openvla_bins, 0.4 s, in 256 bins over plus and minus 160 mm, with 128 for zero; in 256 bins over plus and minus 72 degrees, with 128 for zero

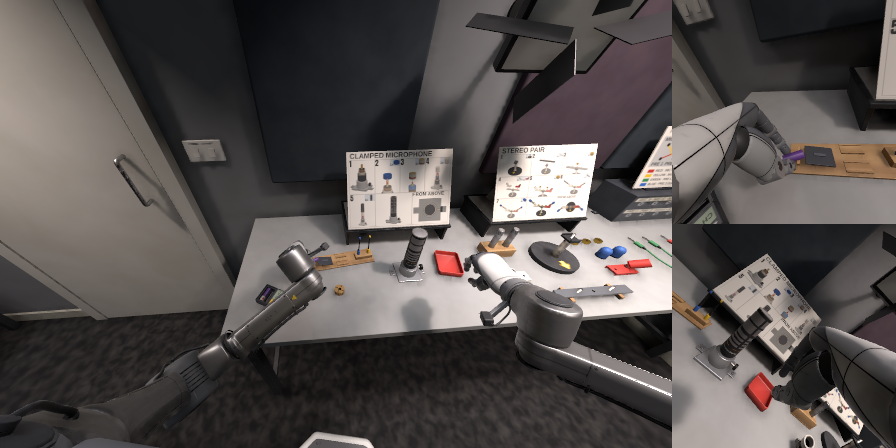R 380 143 636, 14 36 92, -14 -92 37, 7, tips 16 34 135, 17 66 135, 6 47 81, -11 44 72. L -91 131 807, 32 51 80, 58 56 -59, 2, tips 16 -37 134, 18 -62 135, 7 -48 68, -11 -46 61. Base. Camera 707, 0 -75 -66

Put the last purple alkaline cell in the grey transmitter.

128 128 128 128 128 128 18 128 128 128 128 128 128 128 128 128 128 128 128 69 159 94 121 113 105 0 128 128 128 128 128 128 128 128 128 128 128 128 128 128 128
